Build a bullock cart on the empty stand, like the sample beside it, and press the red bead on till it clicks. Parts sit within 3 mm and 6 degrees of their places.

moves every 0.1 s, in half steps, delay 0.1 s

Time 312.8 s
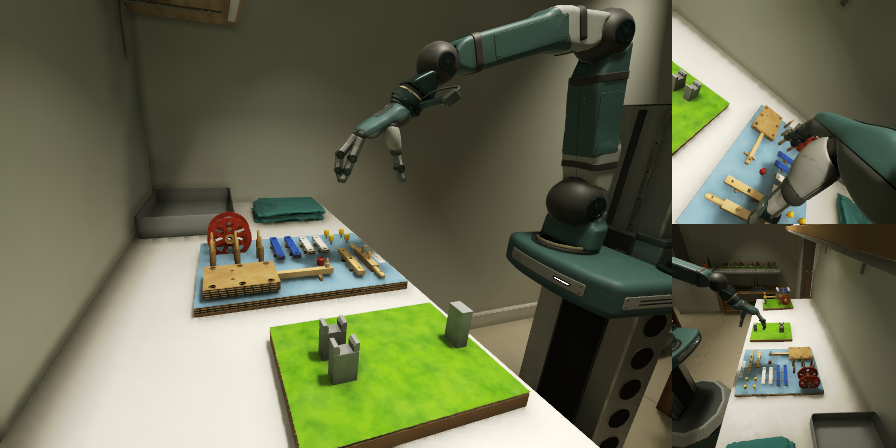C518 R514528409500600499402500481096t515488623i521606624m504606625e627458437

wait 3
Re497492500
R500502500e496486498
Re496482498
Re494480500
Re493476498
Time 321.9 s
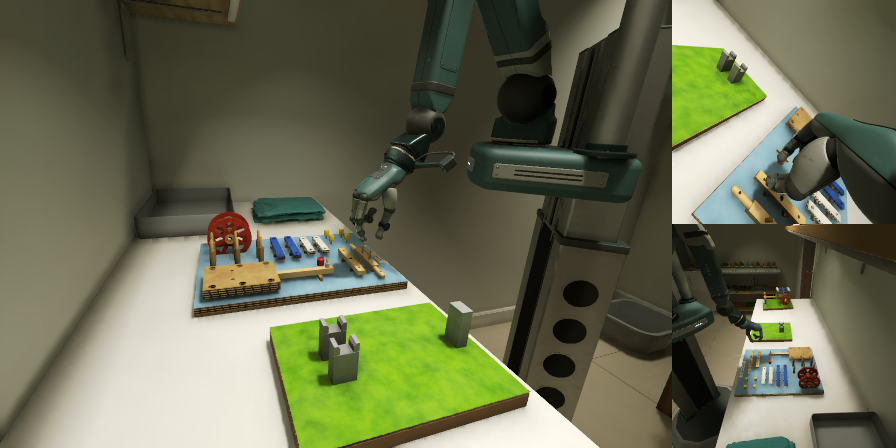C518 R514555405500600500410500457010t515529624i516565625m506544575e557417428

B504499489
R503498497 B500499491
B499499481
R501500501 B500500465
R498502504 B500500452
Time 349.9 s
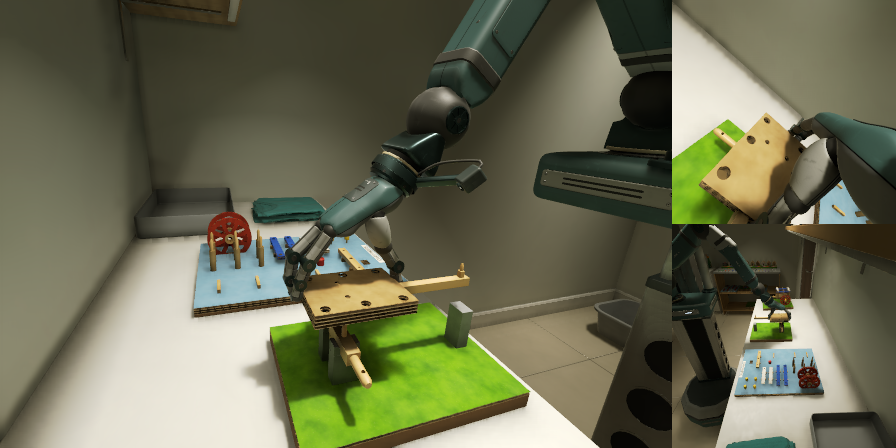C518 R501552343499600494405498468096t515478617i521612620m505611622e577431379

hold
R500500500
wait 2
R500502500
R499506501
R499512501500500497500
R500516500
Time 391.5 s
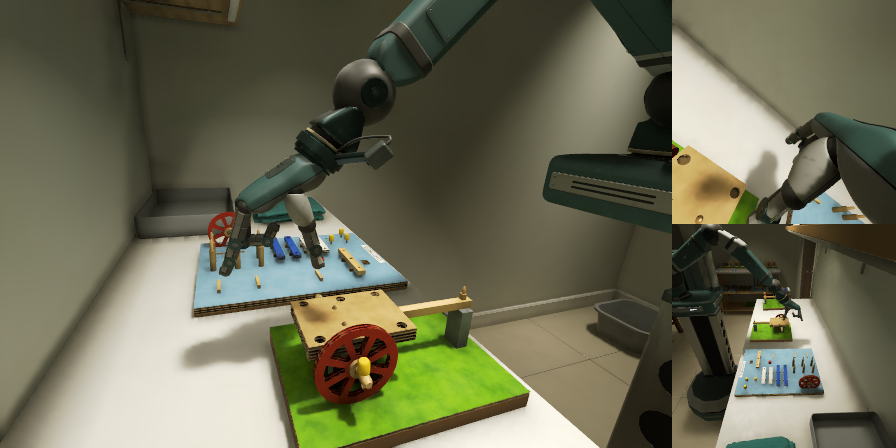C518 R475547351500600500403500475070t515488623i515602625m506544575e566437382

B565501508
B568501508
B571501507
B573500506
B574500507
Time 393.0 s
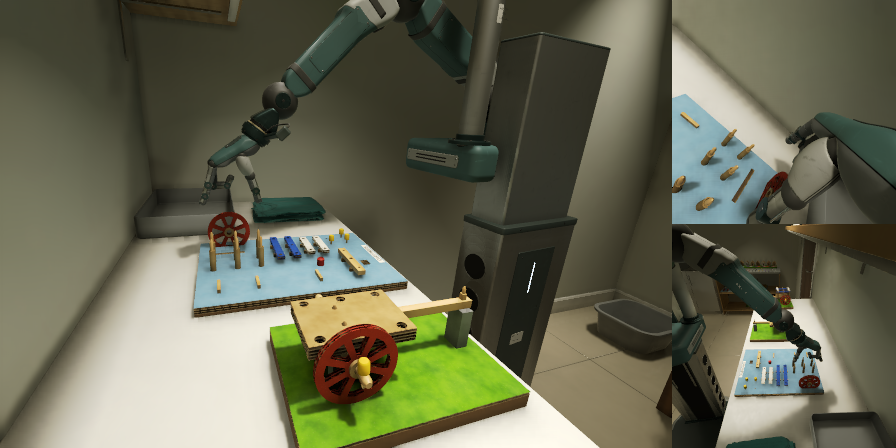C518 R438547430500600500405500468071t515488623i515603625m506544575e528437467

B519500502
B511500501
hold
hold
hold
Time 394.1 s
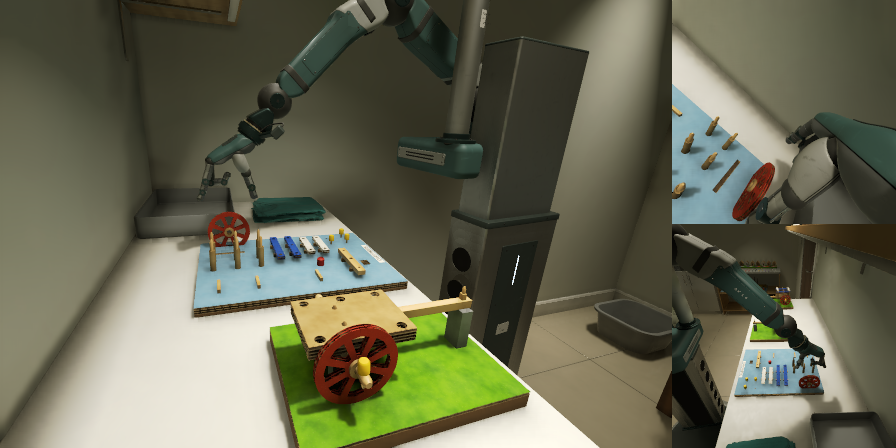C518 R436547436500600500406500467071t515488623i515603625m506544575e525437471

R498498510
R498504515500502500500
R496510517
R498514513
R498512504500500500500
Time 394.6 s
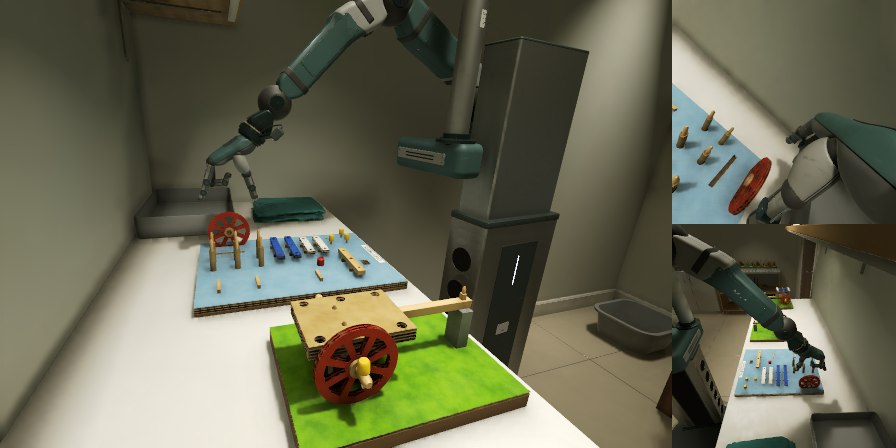C518 R435548439500600500405500468071t515488623i515603624m506544575e525438473

R500510500
R500508500
hold
hold
hold
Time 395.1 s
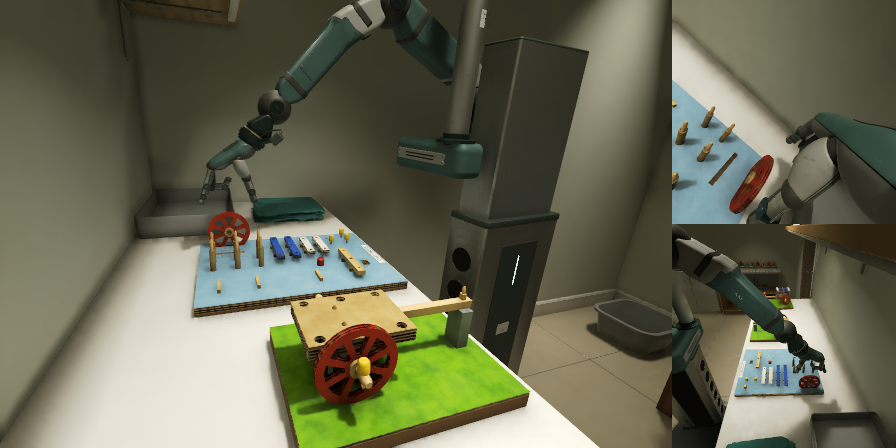C518 R435550439500600500405500468071t515488623i515604624m506544575e524439472

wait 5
R501514501
R501528501
R500546500
R500554500
R501550501
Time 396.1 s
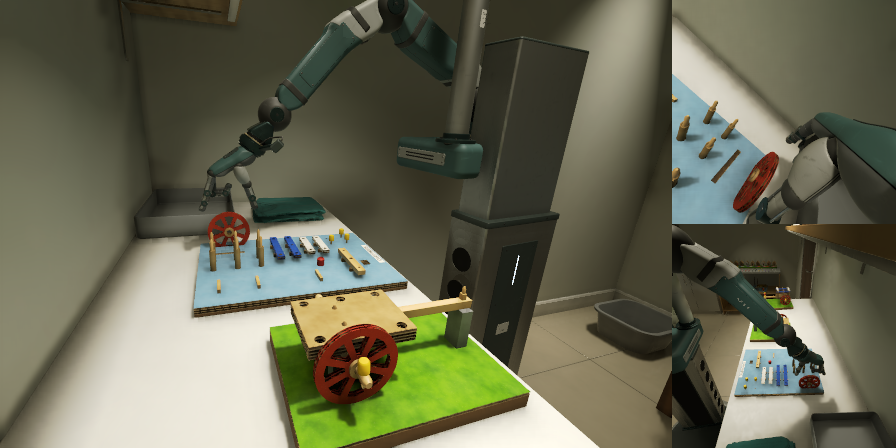C518 R435555439500600500405500468071t515488623i515604624m506544575e522442472

R501538501
R500526500
R500516500
R500510500
R500506500
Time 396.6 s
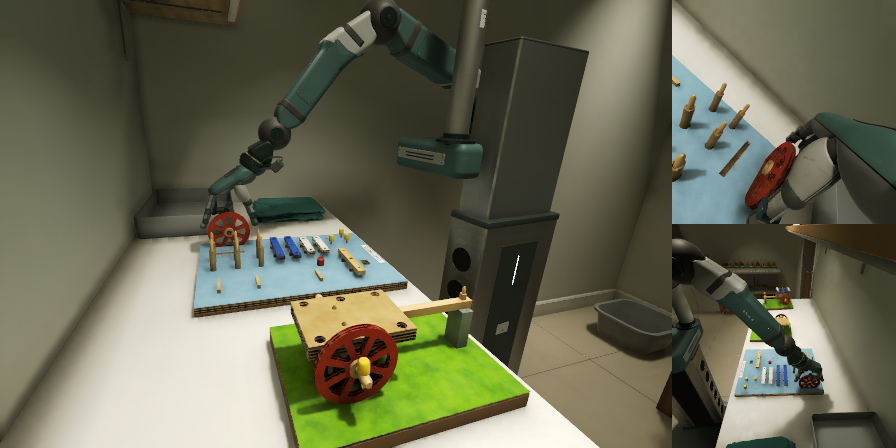C518 R435565439500600500405500468071t515488623i515604624m506544575e519448471

hold
hold
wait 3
Rt500510502i500494501
Ri500494501
Rt500509501i500497500
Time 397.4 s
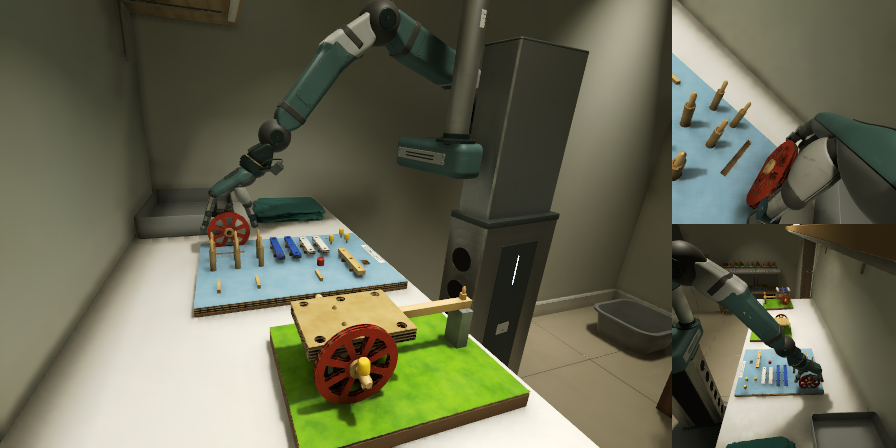C518 R435565439500600500405500468064t515492624i515600626m506544575e518449471

Rt500503501i500501500
Rt500507502i500497501m500500498
Rt500509502i500495501m500500497
R501498501i500494501m500500497
R500496500t500507501m500500497
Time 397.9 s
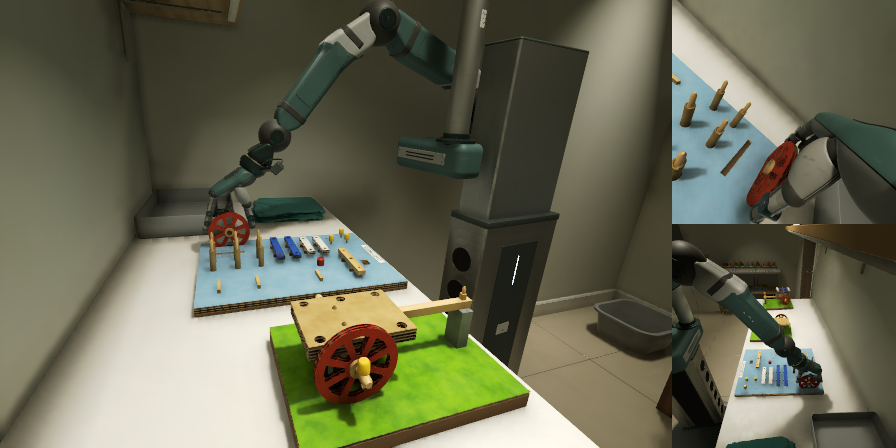C518 R435566439500600500405500468060t515496625i515598626m507544572e519449471

R500492500t500507501i500493502m500500497
R500484500m500500497
R504476502m500500497
R513466502
R528460504m500500497
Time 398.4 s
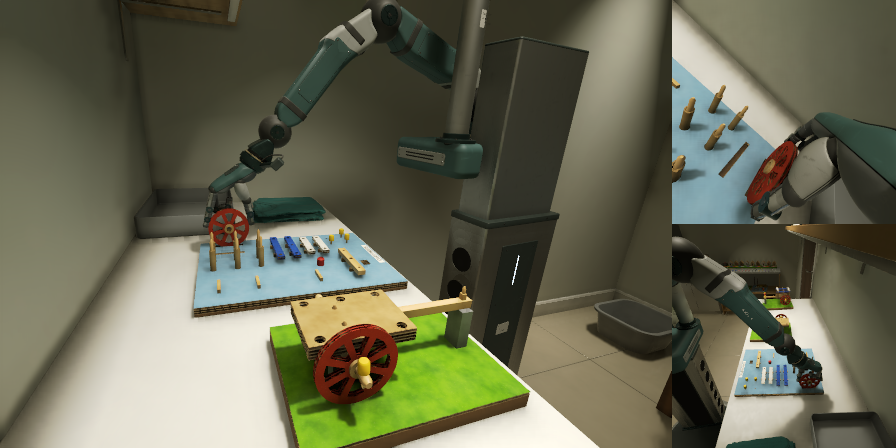C518 R435562439500600500405500468059t515497625i515598626m507544568e521445471

R552460507500498500500
R569460510m500500497
R577462511501496499500
R573466512
R560474510m500501499
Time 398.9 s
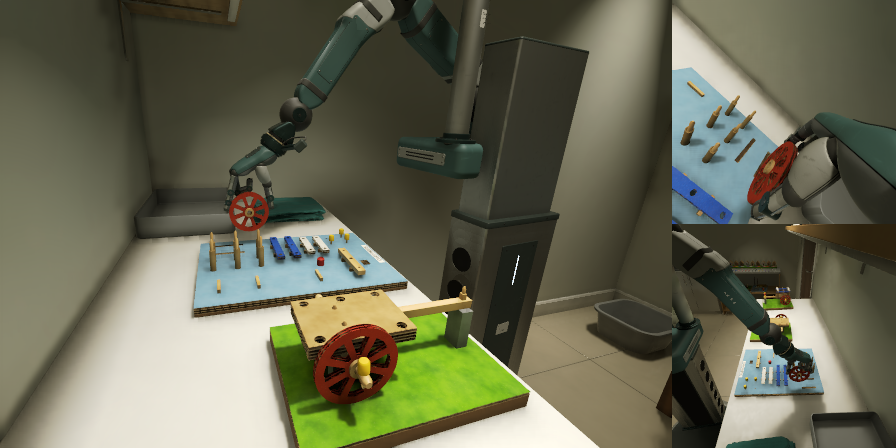C518 R449552441500600500406500467058t515497625i515597626m507544564e529432473

R548480508
R534486504501498499500
R522490504
R511494501
hold
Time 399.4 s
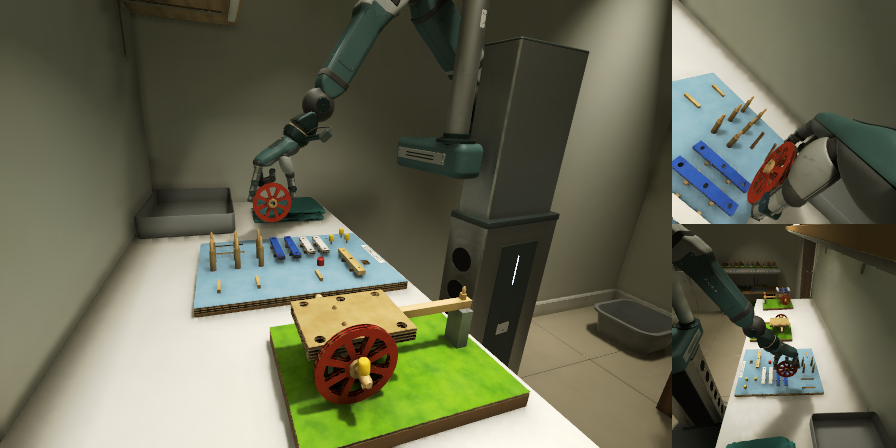C518 R460547443500600501406500465058t515497625i515597626m507545563e536424475

hold
hold
B497500500
B489500499
B477500497
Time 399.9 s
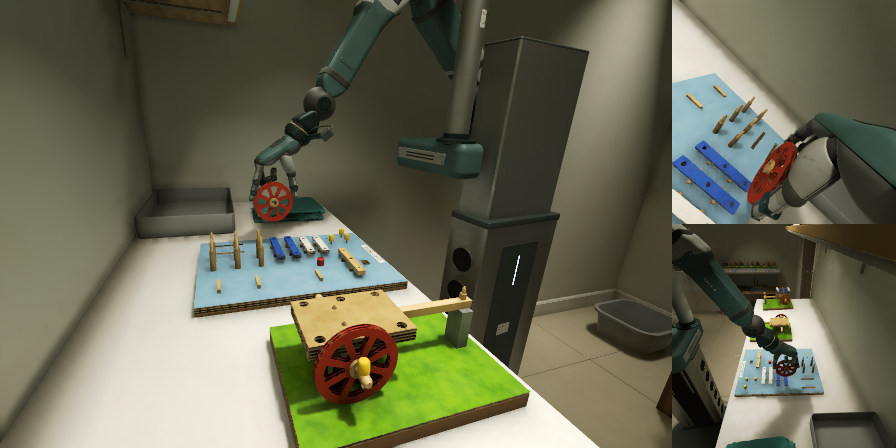C518 R461547442500600501406501465058t515497625i515597626m507545563e537424473

B466500495
B457500494
B449500493
B442501492
B437501491
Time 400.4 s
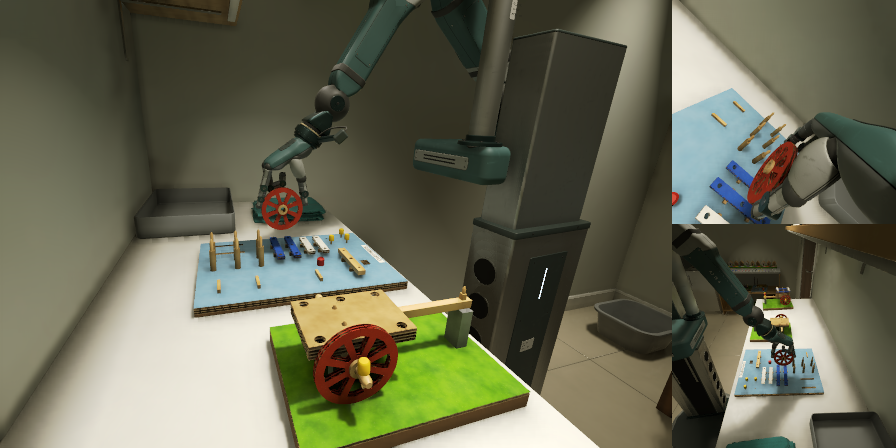C518 R471547424500600501406501467058t515497625i515597626m507545563e547424453

B433501492
B430500493
B430501492
B432501491
R500500503 B435501491
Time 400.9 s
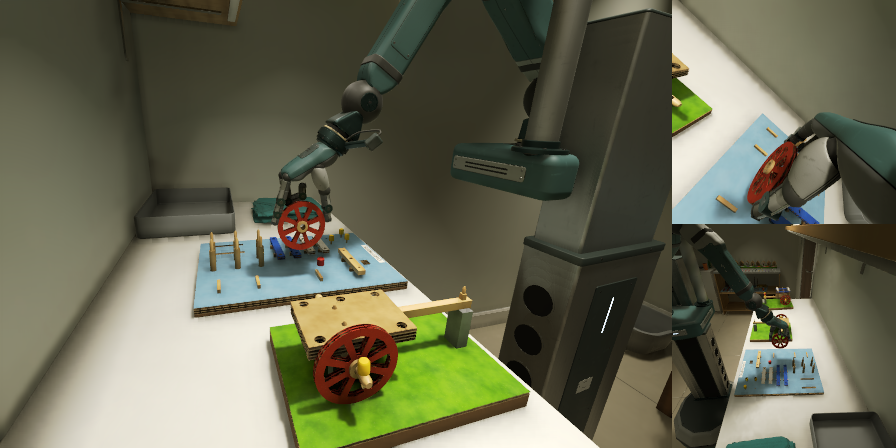C518 R483547398500600501405501470058t515497625i515597626m507545563e559424428

B440500494
B447500494
B454500494
B463500494
B473500496
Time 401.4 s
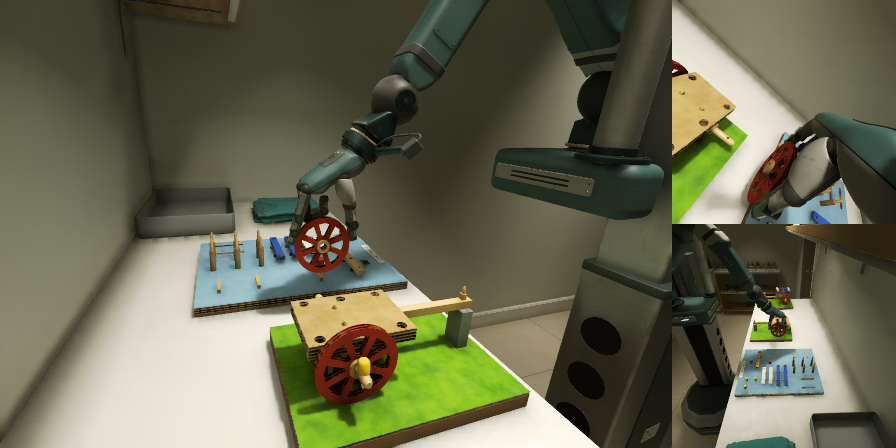C518 R494547373500600501404501472058t515497625i515597626m507545563e571424399

B484500498
hold
hold
hold
Rt501506501
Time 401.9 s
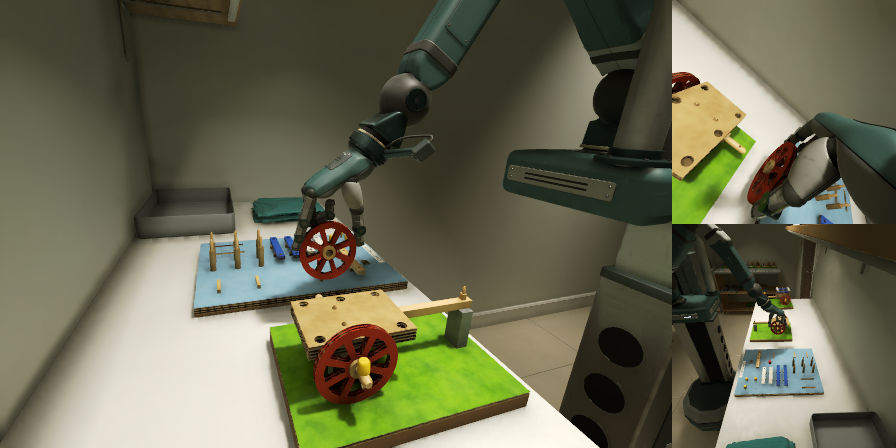C518 R495547371500600501404501473058t515497625i515597626m507545563e573424395

hold
hold
hold
R497506494500500500500
R495512488500498500500
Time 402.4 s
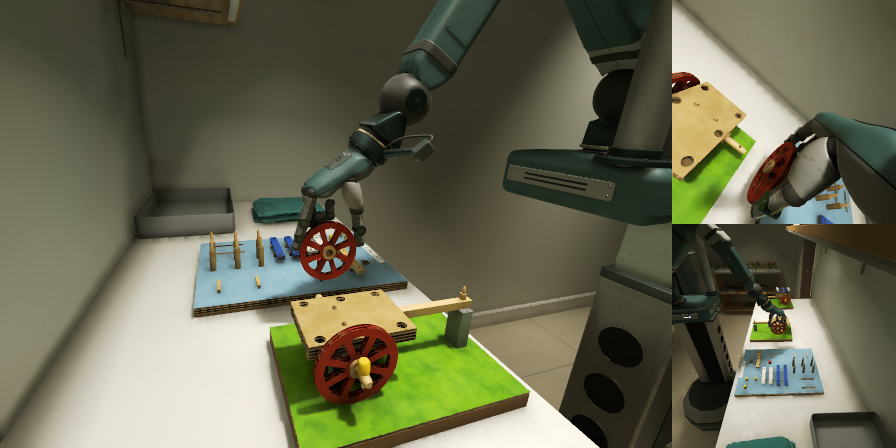C518 R495547370500600501404501473058t516498625i515597626m507545563e573424395

R490524480
R484532474500498500500
R486540472499498499500
R486540475
R492532485499498501500
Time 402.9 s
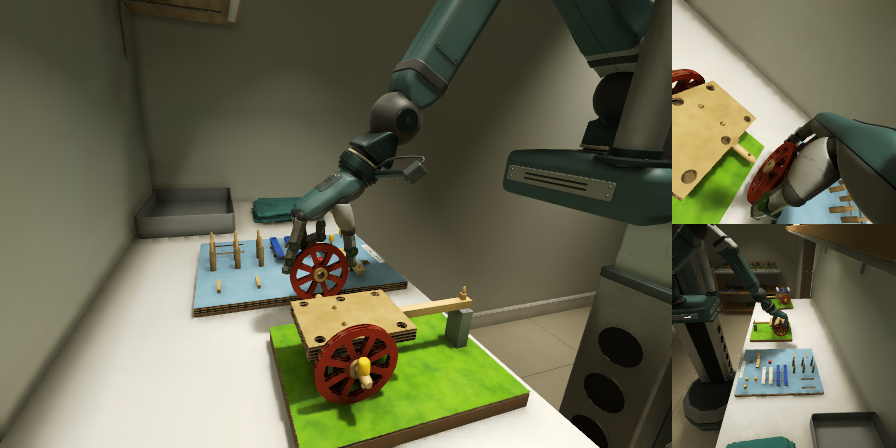C518 R492555364502600500404502471058t516498625i515597626m507545563e568430392

R499522493
R500514497
R500510500
hold
hold
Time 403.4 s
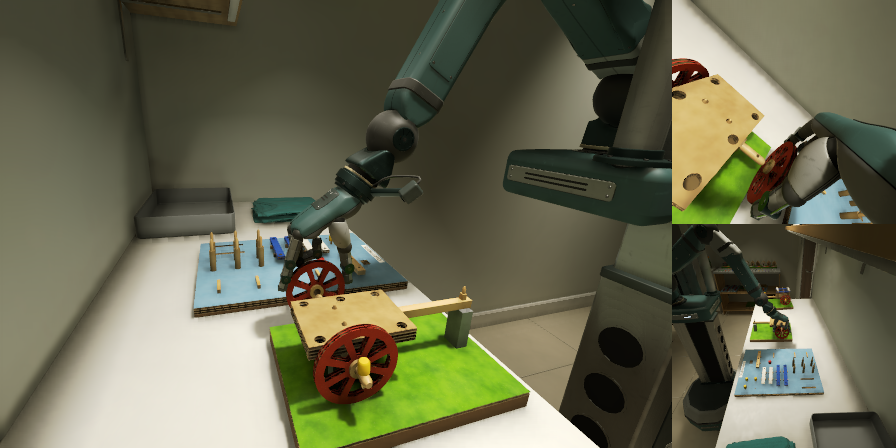C518 R491560363501600500405501470058t516498625i515597626m507545563e564434390

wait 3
R500502497
R500504494501498499500
R502504493
R502502493500498500500
R505500493
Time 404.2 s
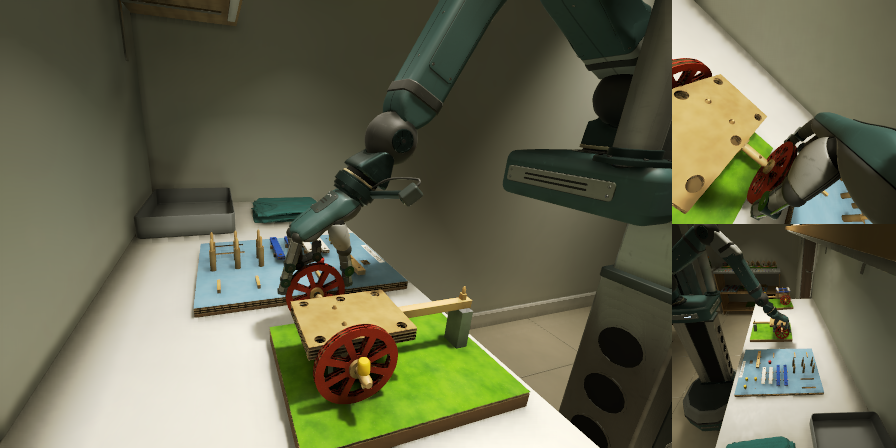C518 R491561362501600500405501469058t516498625i515597626m507545563e564435390

R505500490
R505500490499500501500
R503500489
R503498489
R505498487500500500500
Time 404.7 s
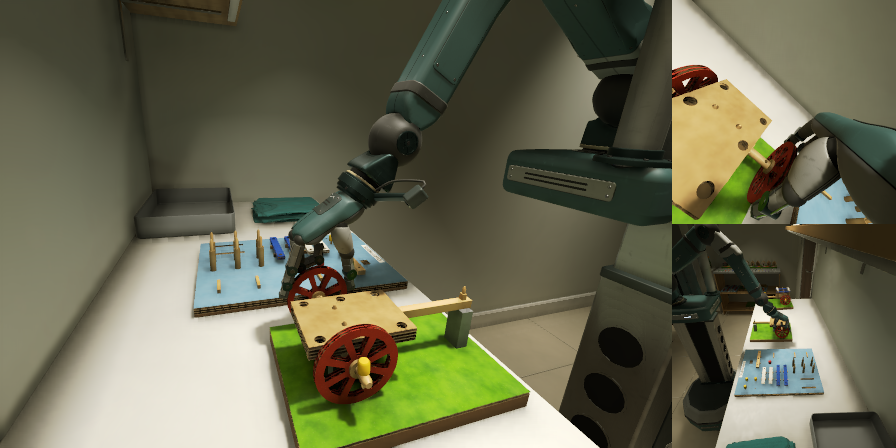C518 R492561359501600499405500468058t516498625i515597626m507545563e564435388

R505500487500500500500
R506500489500500500500
R505500490499500501500
R503498489
R505500487499500499500
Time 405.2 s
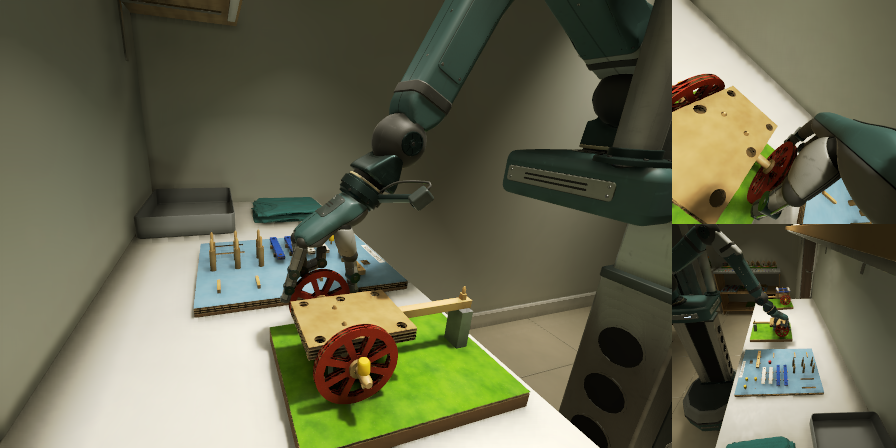C518 R493561356500600498405500468058t516498625i515597626m507545563e565435387

R505500487
R506500489500498500500
R505500490500498500500t499505500i500494501
R503498489
R503500489499500499500
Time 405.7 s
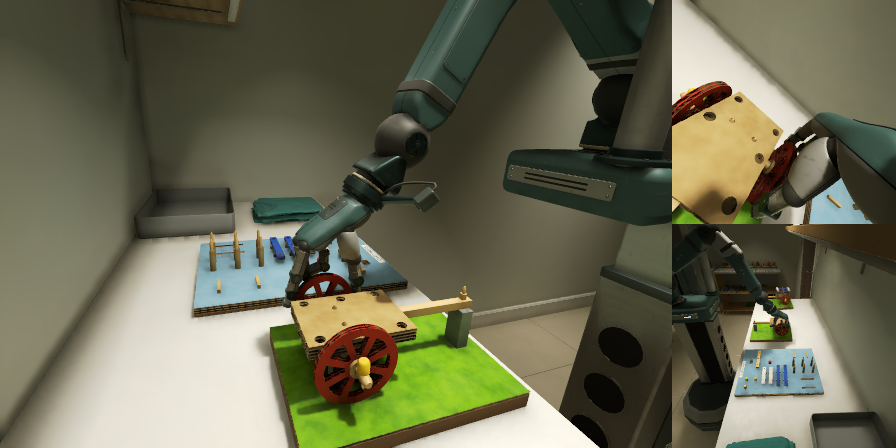C518 R494561353501600498406501467058t515497625i515596627m507545563e565435386

R503500492
Rt500507501
R501498499
hold
hold
Rt500503501i500497501
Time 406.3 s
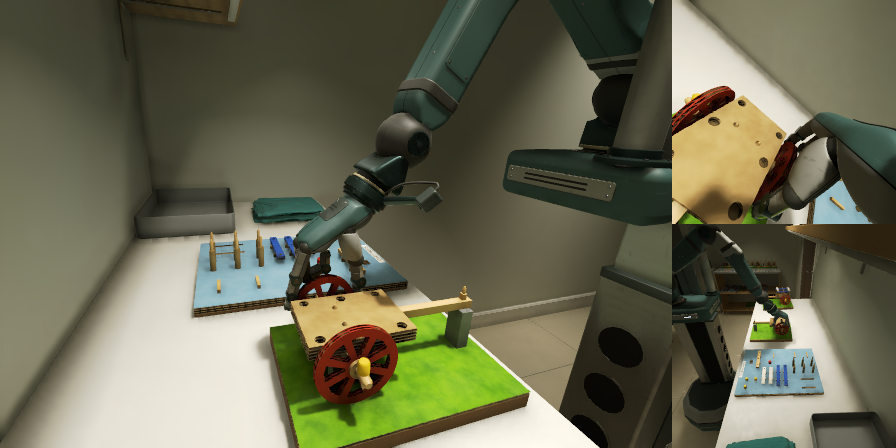C518 R494561352502600497406501467058t515498625i515596626m507545563e566435385

R500500500t500499500i500499500
Rt500498500i500502500
Rt500497500i500504499
Rt500495499i500507498m500499503
Rt500493498i500508497m500499506
Rm500500506
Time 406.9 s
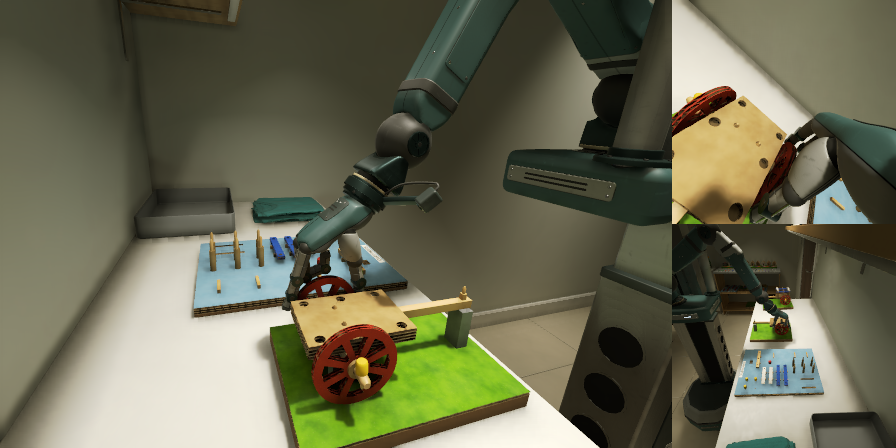C518 R494561352502600497406501467065t515492624i515600626m507544565e566435385

Rm500500506
Rm500500505
R500496500t501500500
R501490501m500500502
R503482503
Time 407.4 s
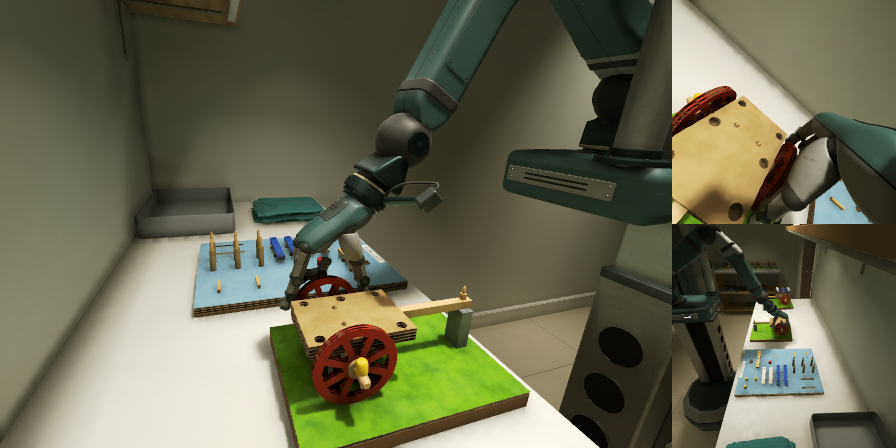C518 R494560352502600497406501467070t515488623i515601625m507544573e566435385

R501474501
R500470500
R500472500m500500501
R500480500
hold
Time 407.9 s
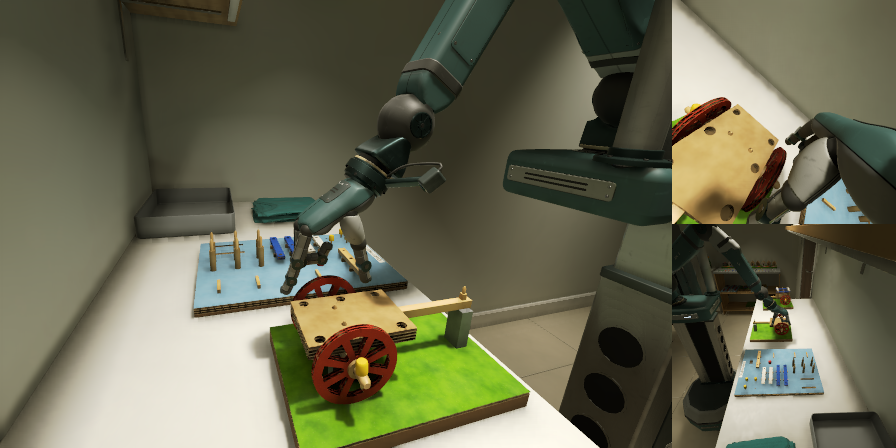C518 R494554352502600497406501467069t515488623i515601625m507544574e569431387

hold
hold
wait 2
R497500511500502500500t500513501i500494500
R493500525500504500500t500518501i500489500
R488502543500508500500t500516501
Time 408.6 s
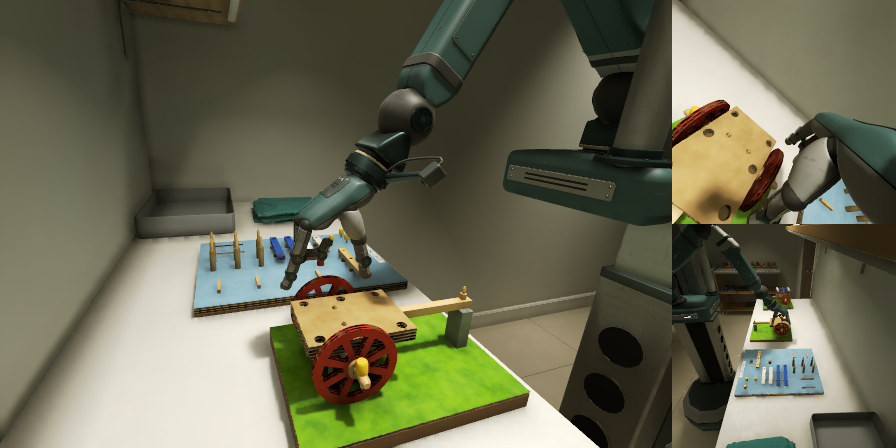C518 R494553353502600497405501467066t515491623i515600626m507544575e569430387

R483504562500512500500t500514500i500490499
R479506584500516500500t500513500i500488500
R477508599501518501500t500512500i500487500
R479508608501518501500t500510500i500488500
R484508610503520500500t500509500i500488500
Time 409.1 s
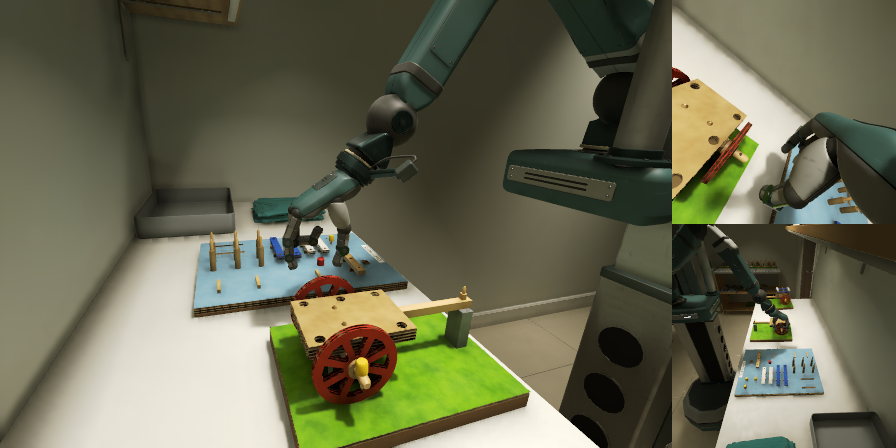C518 R489555373501600497402500480029t515517624i515578625m507544575e566431397

R489508613501520499500t500508500i500488500
R493508614503520500500t500508500i500495500
R496508614501520501500t500502500i500495500
R500508613501520501500t500503500
R506508614501520499500t499500500i500498500
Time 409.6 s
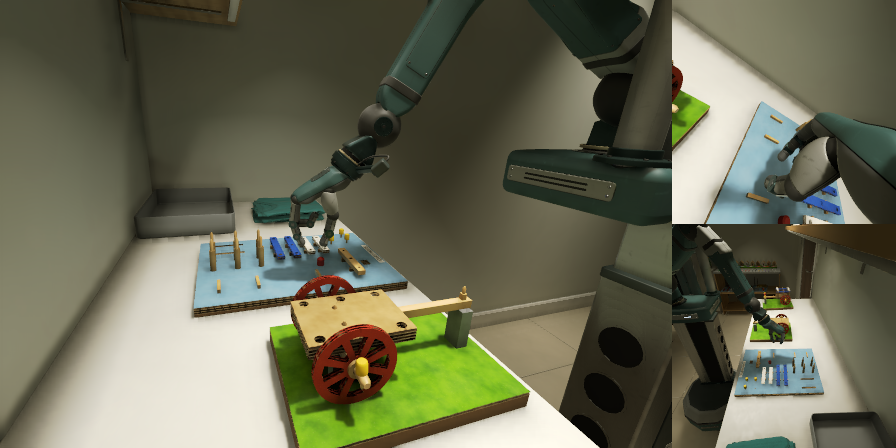C518 R487557399501600498400501497013t515527624i515566625m507544575e564431407

R510508615501520499500t500505499i500495499m500500498
R515508614501522501500t500501500i500498500m499500500
R520508611501522501500t501504499i501495499m500500499
R525508610503520500500t500501500i500500499m500500501
R528508607501520499500i500502500
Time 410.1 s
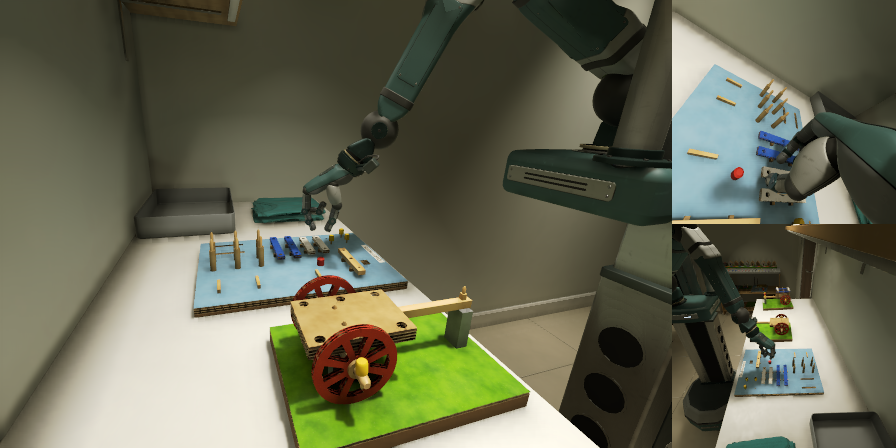C518 R490559427500600499401500516008t515529624i516561625m506544574e565431420

R528512593501518499500t500499501i499504501
R523516573503514500500
R515520546503508500500
R509522524
R504516510500502500500
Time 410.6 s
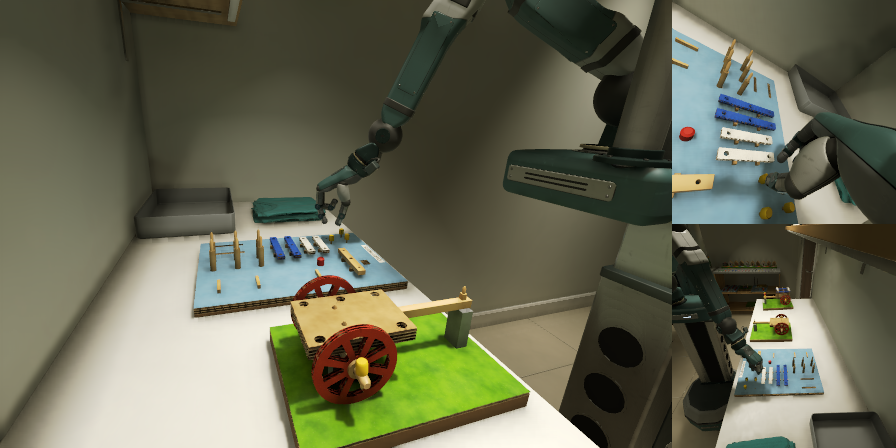C518 R496563448500600500404500529009t515529625i515564625m506544574e565433430

R503510503
hold
hold
hold
R500510500
R500522500
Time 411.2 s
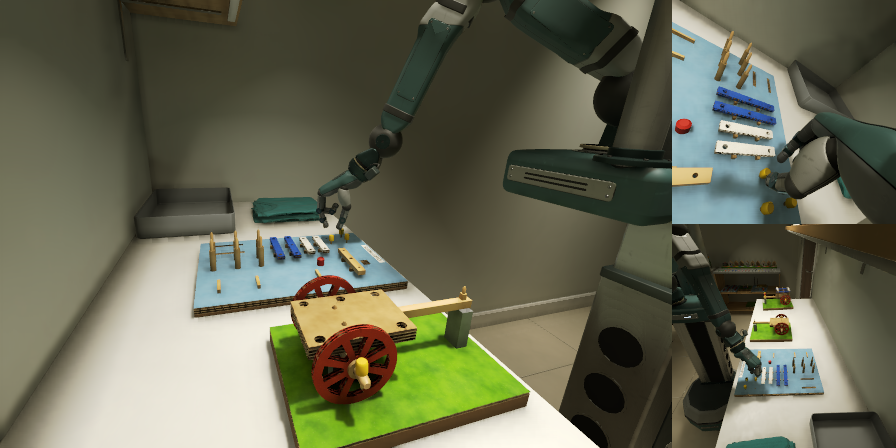C518 R496565449500600500405500530009t515529625i515564625m506544574e564435431

R500528500
R500528500
R500520500
R500514500
R500508500
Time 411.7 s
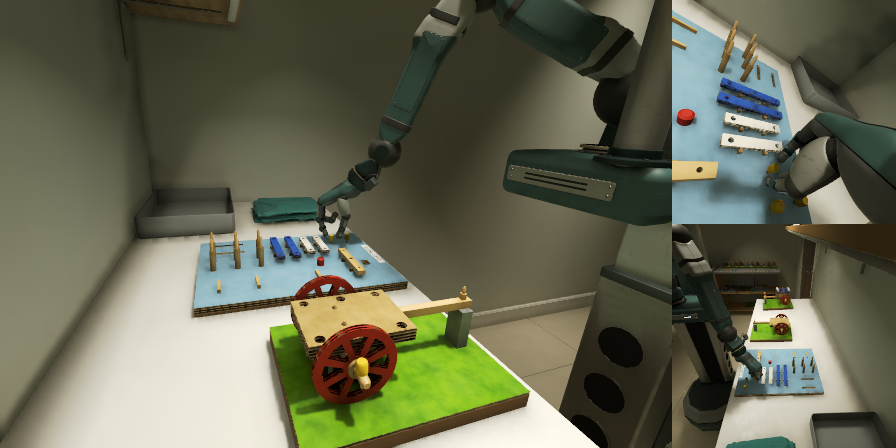C518 R496572449501600500405501530009t515529625i515564625m506544574e561440432

R500506500
hold
hold
hold
Rt500506500i501495500
hold
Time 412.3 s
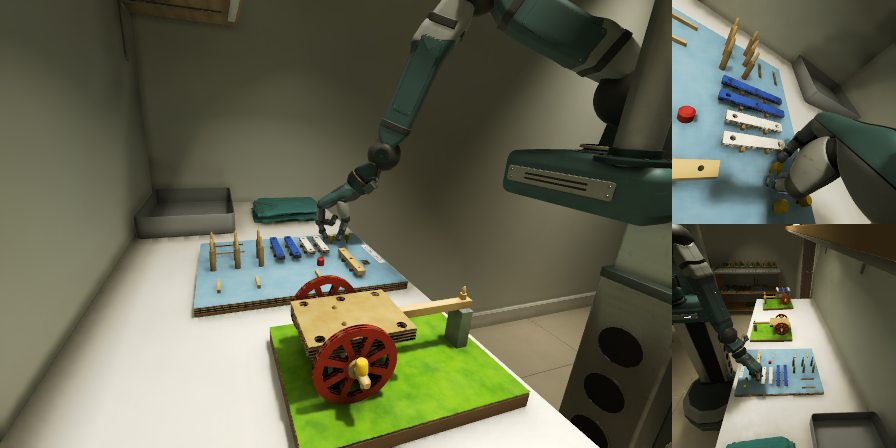C518 R496573449500600500405500530009t515530625i515564625m506544574e560440433

Rt500506500i501495500
Rt500505500i500495500
Rt500503499i500497499
Rt501507497i501493497m500500497
R501498501t500508497i501492497
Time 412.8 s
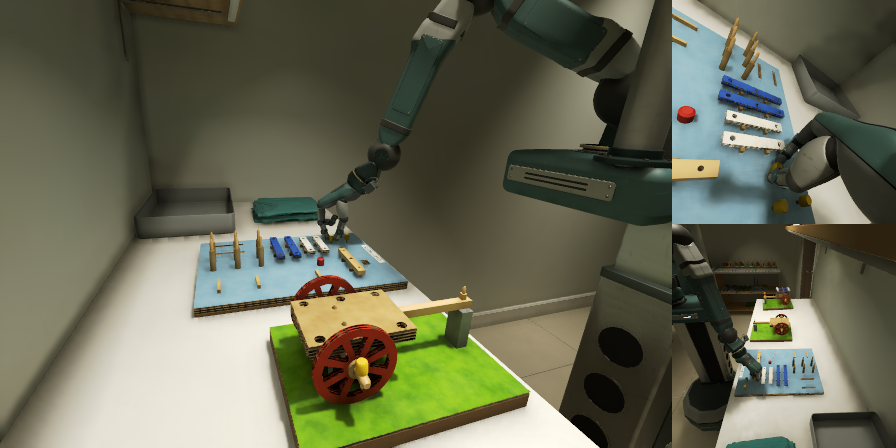C518 R496573449500600500405500530002t515535625i516559626m506544574e561440433

R501494501t500509497i501492497m500500497
R500486500i501492498m500500497
R501478499t501508498m500500497
R498466489500498500500m500500497
R491456473500494500500
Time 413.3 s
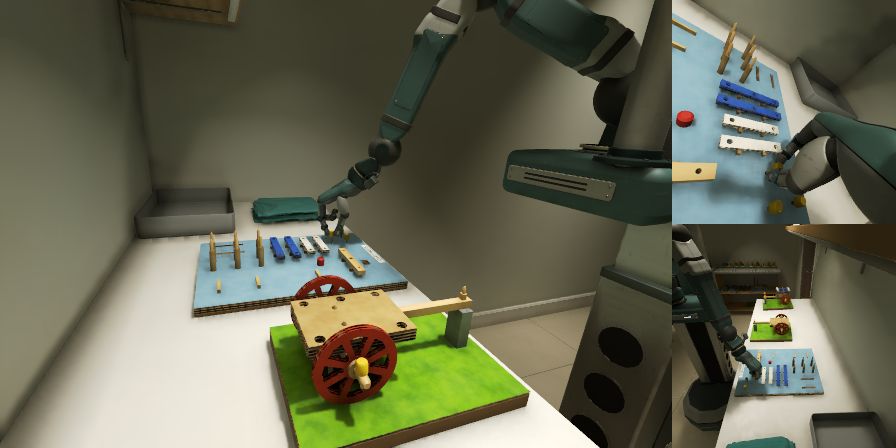C518 R496568448500600500405500530001t515535624i516558626m507544569e563437432

R481452450500488500500m500500497
R474458421500482500500
R472464401500478500500
R475470393500478500500m500500497
R480474389500478500500
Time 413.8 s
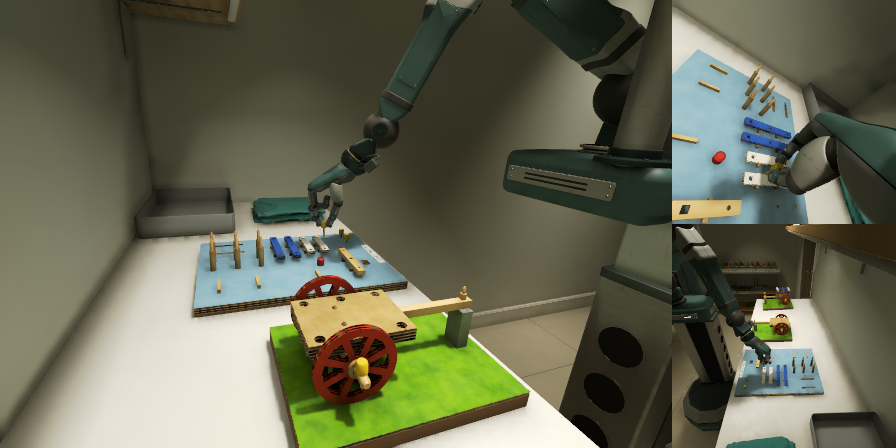C518 R491558431500600500401500516001t515535624i516558626m507544566e565431423

R483474386500478500500
R485476386500478500500m500501498
R491476384500478500500
R497476384500478500500
R503476384500478500500
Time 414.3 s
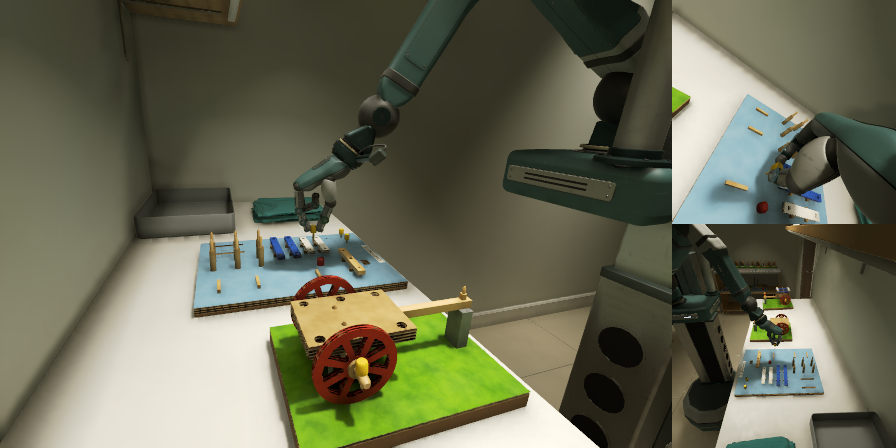C518 R487551399500600501400500494002t515535624i516558626m507545562e567427407

R505476384499478501500
R511476384499478501500
R515476386499478499500
R521476386499478499500
R523482395500480500500
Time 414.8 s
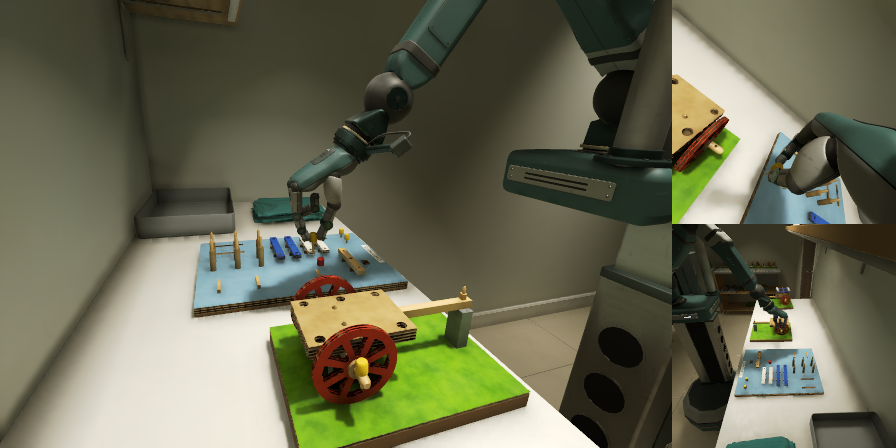C518 R489546373500600501403500476002t515535624i516558626m507545562e571425398

R522488412499484501500
R517500436500488500500
R512512462
R505516482500498500500
R502512493
